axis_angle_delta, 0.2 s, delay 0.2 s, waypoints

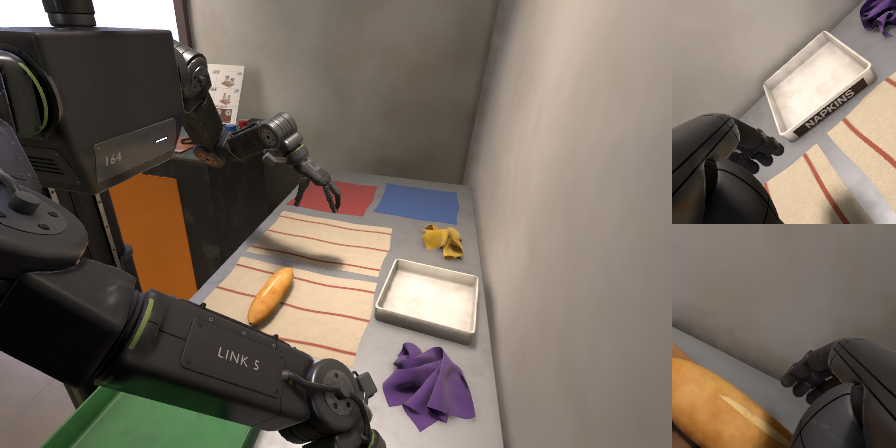R 657 -324 890, 15 -5 -99, 93 -34 16, 72, tips 13 -3 104, 17 81 105, 3 82 105, -10 82 102, -24 82 89. L 357 275 978, 0 0 -100, -100 0 0, 81, tips 13 10 103, 18 -89 104, 3 -90 105, -11 -90 102, -24 -88 86. Base. Camera 610 -529 1383, -21 85 -48, 97 26 3

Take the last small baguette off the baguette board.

right position: 1.2 -0.7 -4.5; rotation: -0.12 -0.14 0.98 1.5; gripper: 7.2; thumb: 0.0 0.0 0.0; index: 0.0 0.0 0.0; middle: 0.0 -0.1 0.0; ring: 0.0 0.0 0.0
left position: 0.0 0.1 0.0
base: 0.0 0.0 0.0
